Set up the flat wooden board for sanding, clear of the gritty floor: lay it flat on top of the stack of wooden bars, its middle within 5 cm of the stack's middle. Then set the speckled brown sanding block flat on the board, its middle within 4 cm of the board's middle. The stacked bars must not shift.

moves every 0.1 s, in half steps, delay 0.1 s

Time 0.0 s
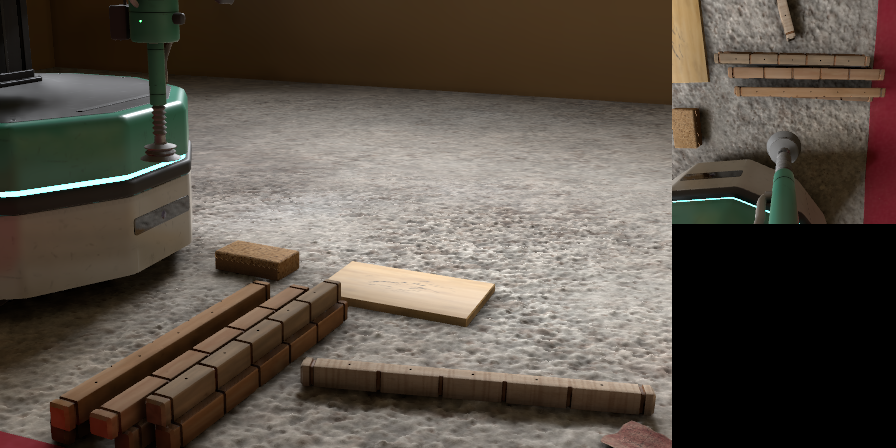C517 R452552487499600501463500407040e426415517

hold
R509502505
R524508513
R545518524
R569526535
R584532543500502500500
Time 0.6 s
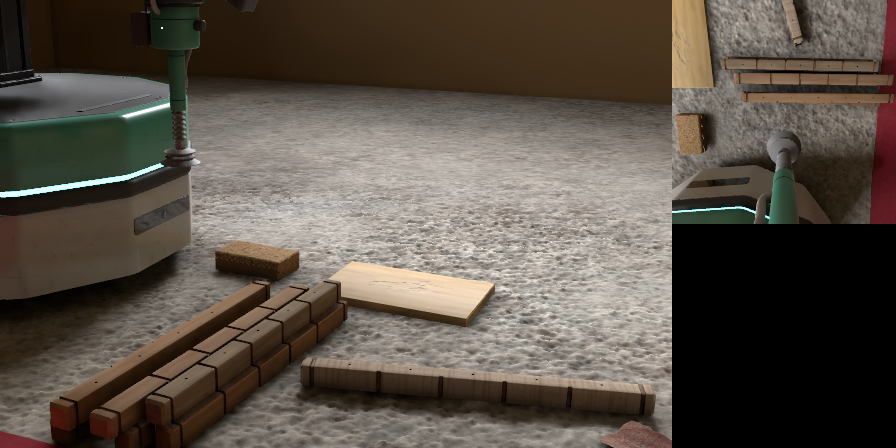C517 R459554490499600501463500407040e430416518

R590534547
R592534551501502497500
R594534550
R594534550501502497500
R592534551
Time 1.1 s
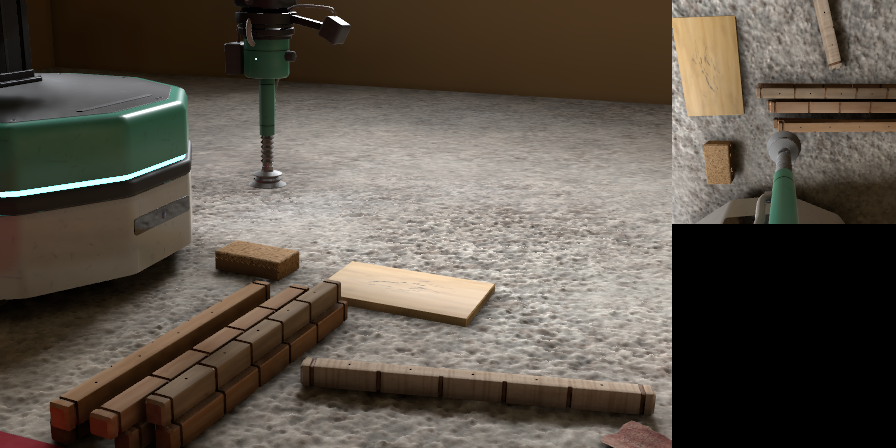C517 R483564502499600500462500408040e445427524

R594534550501502497500
R591534549
R591538549501502497500
R589546550499502498500
R582554544499502498500
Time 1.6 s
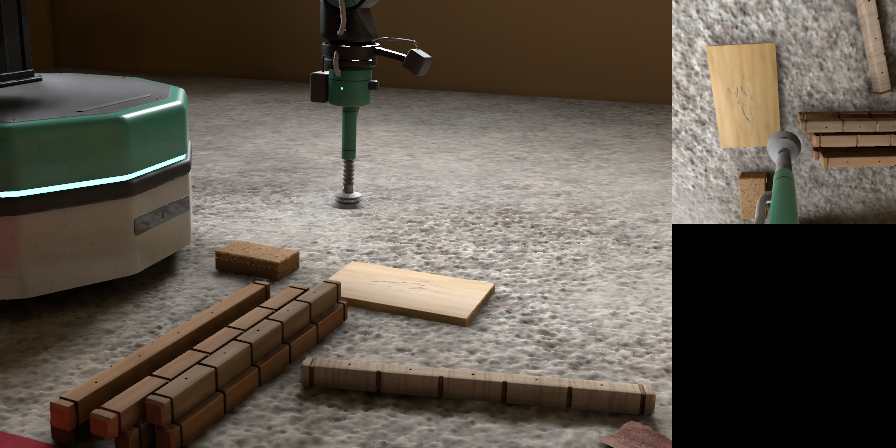C517 R507574515499600500460500408040e458442532

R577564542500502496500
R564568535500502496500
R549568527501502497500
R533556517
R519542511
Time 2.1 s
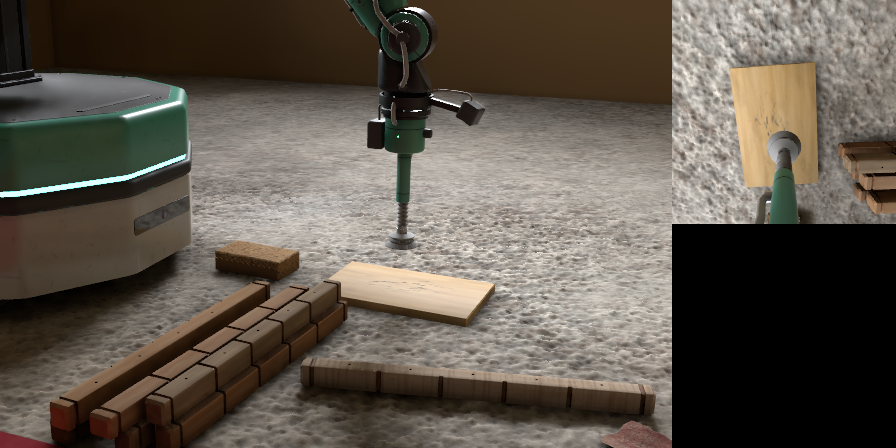C517 R524591524499600500459500409040e466467538

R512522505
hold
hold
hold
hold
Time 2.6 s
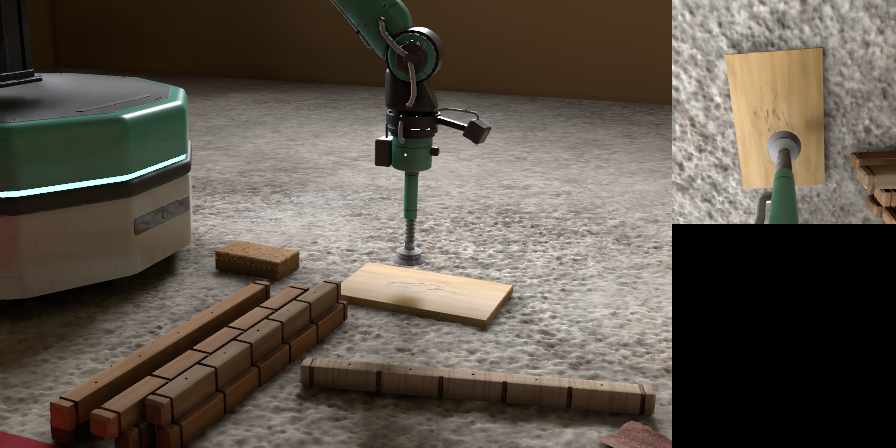C517 R526595526500600500459500409040e466475539

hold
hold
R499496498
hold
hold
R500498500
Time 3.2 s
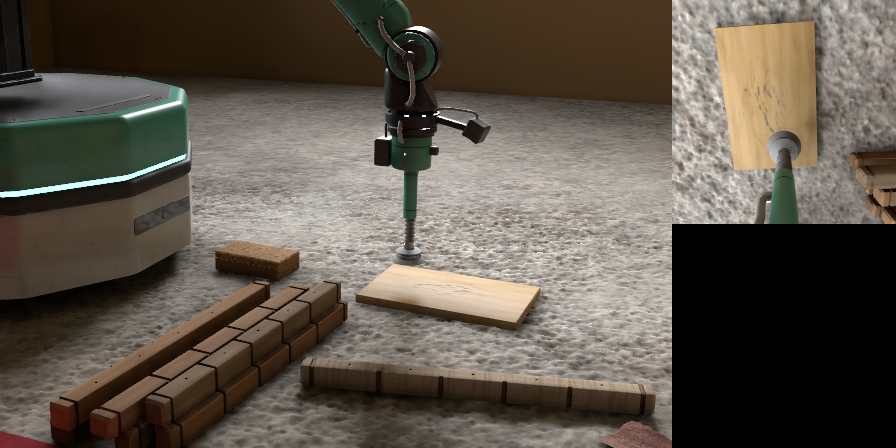C517 R526595525500600500459500409040e466475539

hold
R503502501
R507514505499500498500
R509530509498500496500
R507542510500500496500
R510544506500500496500
R506540504
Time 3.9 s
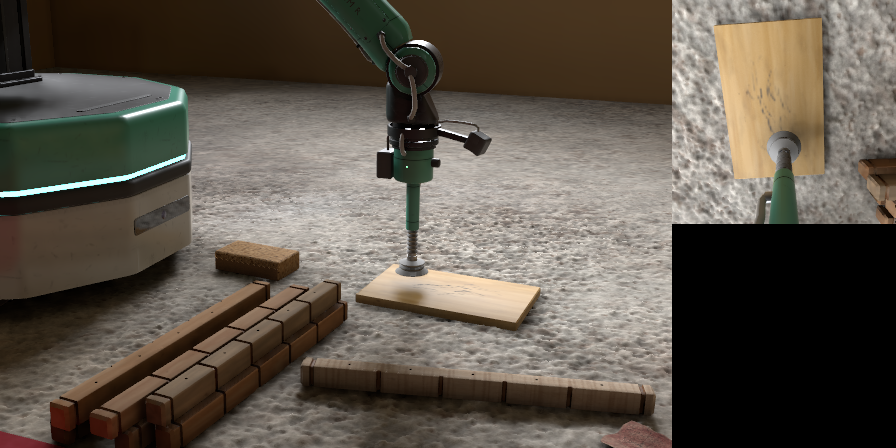C517 R527600527501600500459500409040e466482540

R504530503499500498460
R501516502
hold
R500502500
hold
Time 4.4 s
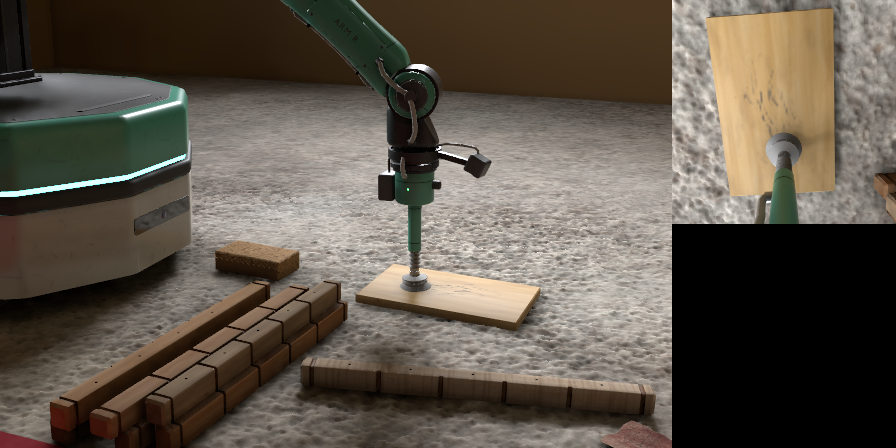C517 R528607527503600499458500409000e463492541

hold
hold
hold
R502504499
hold
hold
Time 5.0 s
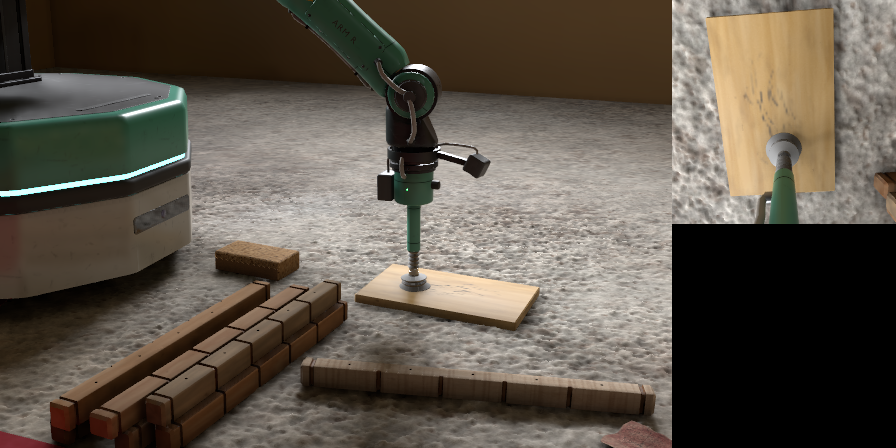C517 R528607527503600499458500409000e463493541

R504488498
R504466498
R502432495
R496412491
R482404473500496500500
R464416455500490500500
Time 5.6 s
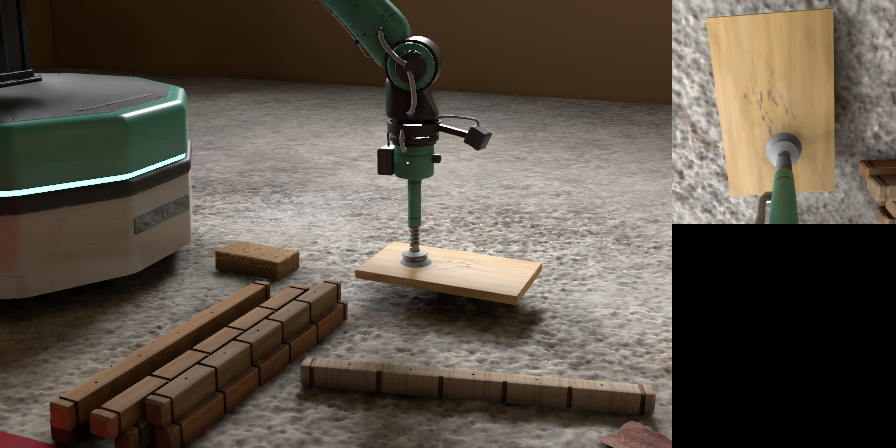C517 R528595526503600499458501409000e466476540

R452442439500480500500
R449466434500470500500
R449486434499464503500
R452494434498462501500
R450498435500462500500
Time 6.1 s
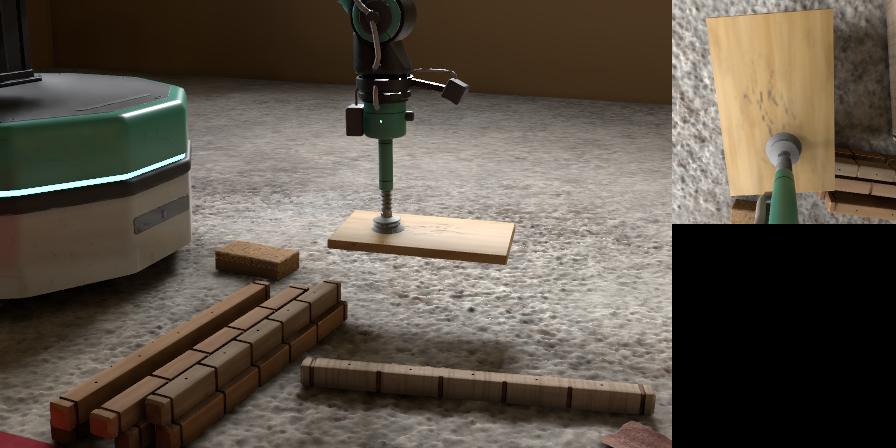C517 R516582512503600500478501402000e462457531

R448502436500462500500
R452500434497462499500
R453500436497462499500
R451500437500462500500
R450500435500462500500
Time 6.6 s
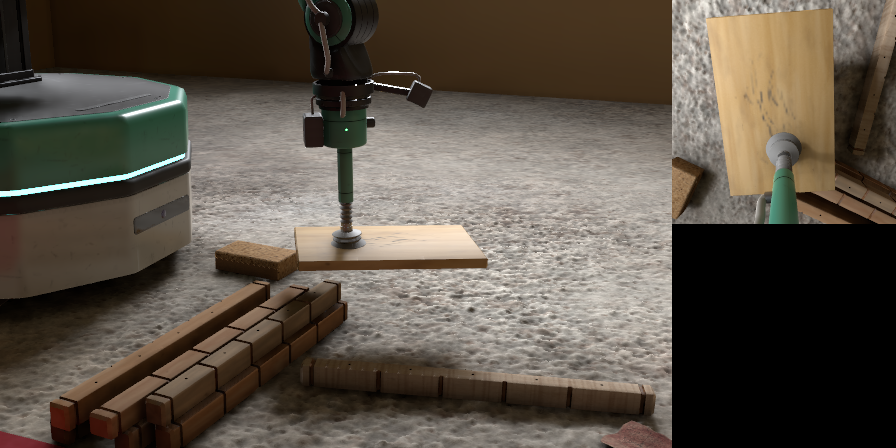C517 R503582495503600501512500401000e456453520

R451500437500462500500
R451500437499462498500
R449500438500462500500
R451500437498462501500
R452500439498462501500
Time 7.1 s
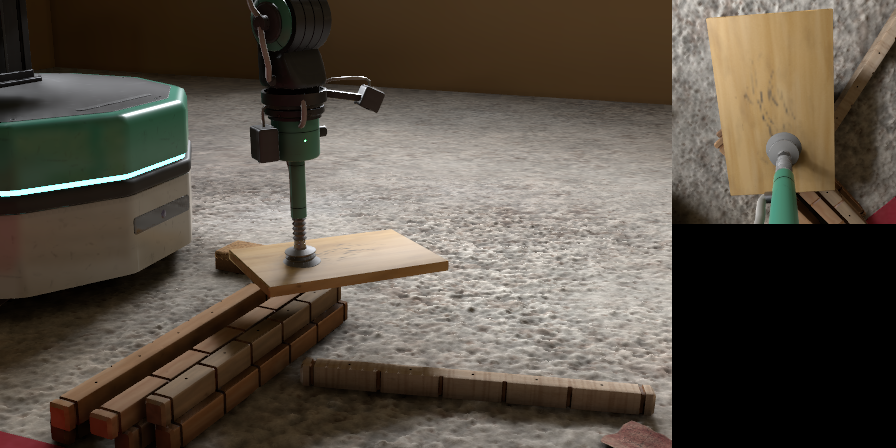C517 R490582479503600502545501411000e449453510

R450502440500462500500
R448502436500462500500
R448504434500464500500
R448510434500462500500
R452516439500462500500
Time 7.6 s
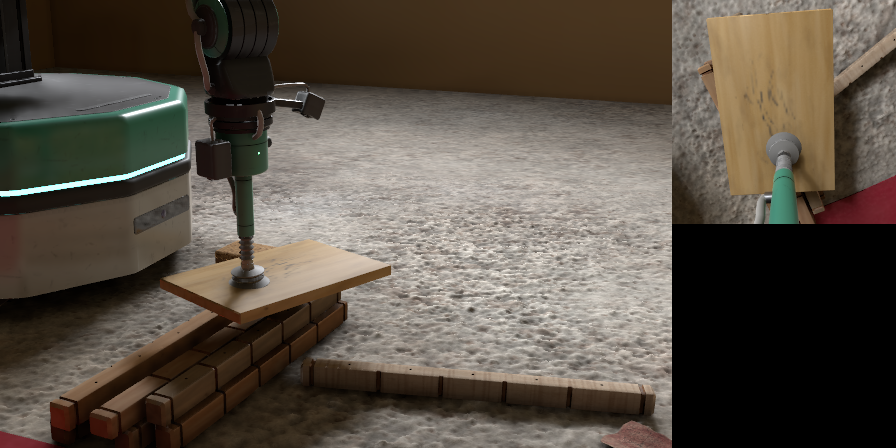C517 R476582463502600502573500431000e441455501

R459526449500466500500
R468532458500472500500
R477534471500480500500
R488530484500490500500
R495520494500496500500
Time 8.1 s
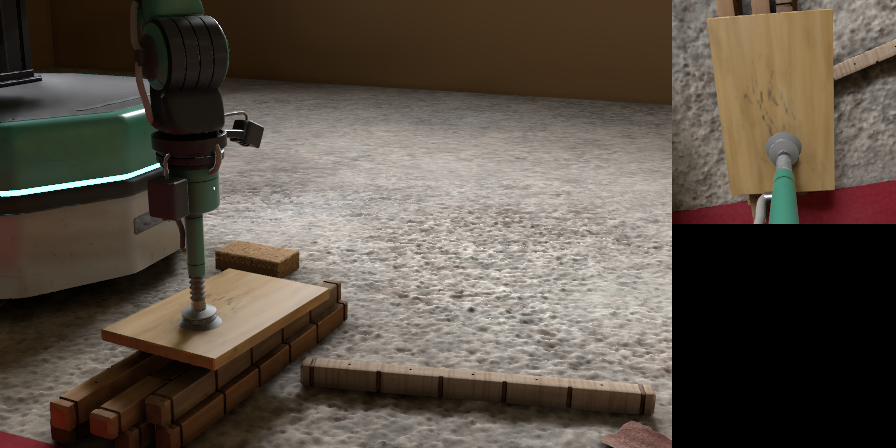C517 R467589451501600503589501454000e434464495

hold
hold
R501500502502500499500
hold
hold
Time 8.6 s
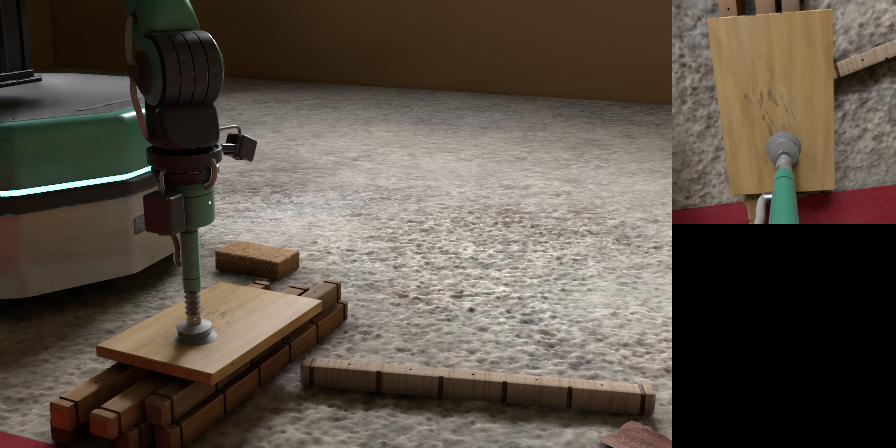C517 R466591450501600502590500456000e434467494

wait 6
R500504500
R500508500
R500512500
R500510500
R499508498
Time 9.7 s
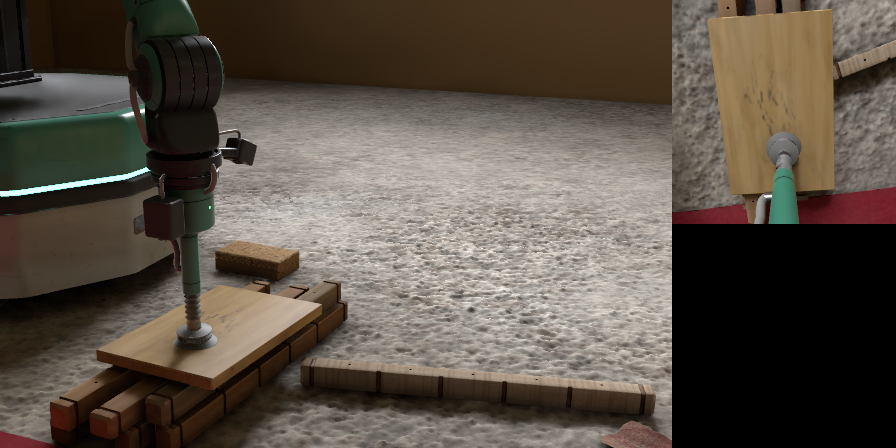C517 R466593450501600503590500456000e434468494

R499510498
R499512498
R500498500
hold
hold
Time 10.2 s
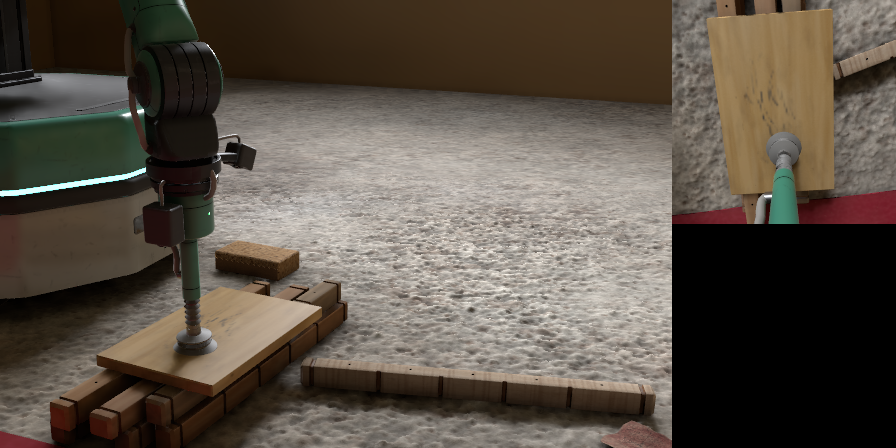C517 R466594450501600503590501456000e434469494

hold
hold
hold
R502502499500500500530
hold
hold
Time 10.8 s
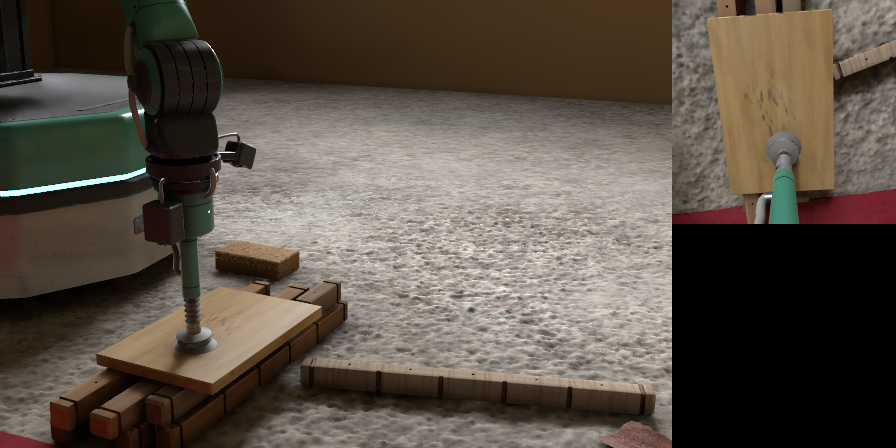C517 R466593450501600503590501456000e434469494

hold
R498500501
hold
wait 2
R498498501
R498494501
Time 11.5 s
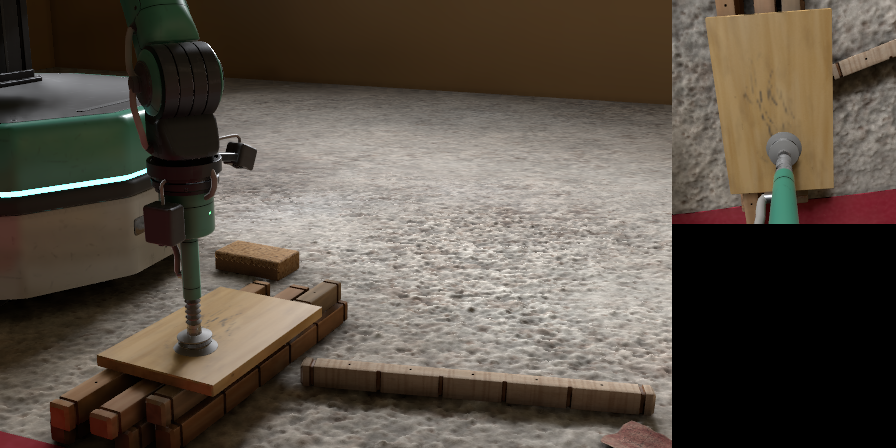C517 R466594450501600503590501456040e434469494

R500486504
R501470511
R503452525
R508440552
R508442579
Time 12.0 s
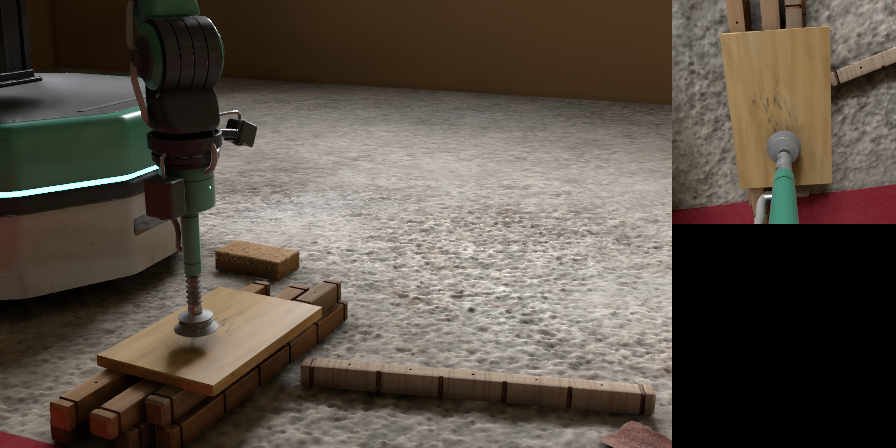C517 R466586454501600503590500456040e434461495

R508458598498500501500
R509474609
R509488614
R508496612
R508500616
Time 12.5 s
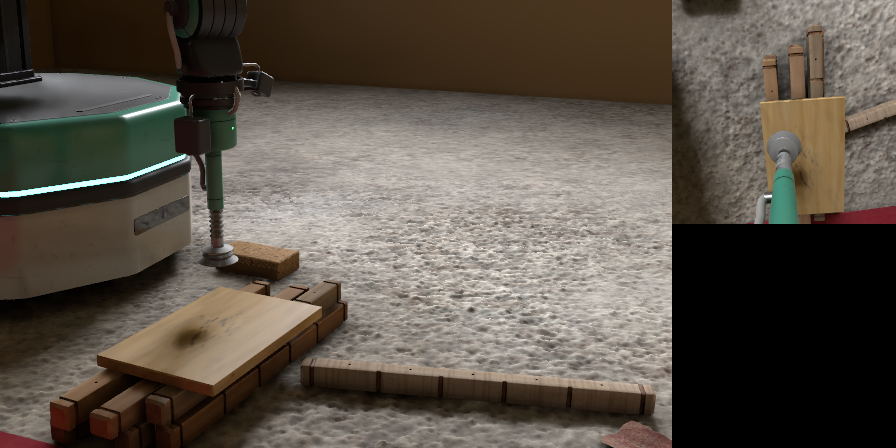C517 R468579481501600501590500456040e439442507

R509498614
R510500615500500500500
R509500614
R507500615
R507500615
